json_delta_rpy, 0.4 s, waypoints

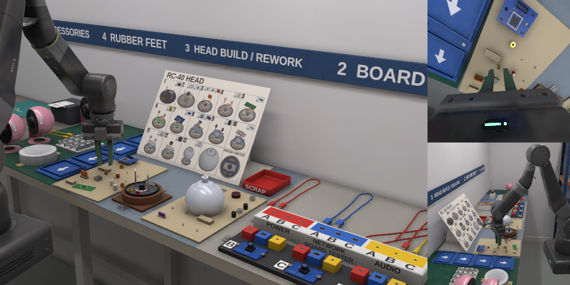R 477 -41 51, -1 -1 -100, 44 -90 1, 21. Base. Camera -630 -959 596, 84 43 -33, 45 -89 1

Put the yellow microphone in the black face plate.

{"arm": {"position": {"x": 1.7, "y": 2.9, "z": -8.6}, "rotation": {"roll": 0.3, "pitch": -0.1, "yaw": -0.1}}, "base": {"forward": 0.2, "left": 0.6, "turn_left": 0.0}}
